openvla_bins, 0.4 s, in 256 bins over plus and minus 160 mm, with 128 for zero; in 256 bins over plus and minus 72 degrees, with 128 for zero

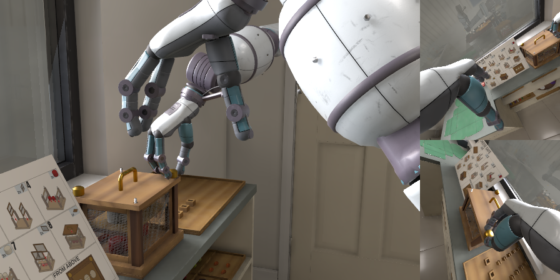R -91 69 1268, 3 97 24, -89 14 -43, 17, tips 20 39 153, 35 76 155, 9 76 154. L -26 -21 678, 0 98 22, 94 7 -32, 119, tips 21 14 152, 30 -130 154, 6 -130 154. Base. Camera 543, 0 -97 -23

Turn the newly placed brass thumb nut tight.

128 129 128 128 186 142 3 128 128 128 128 128 128 128 128 128 128 128 128 128 128 128 255 128 128 128 128 128 128 128 128 128 128 128 128
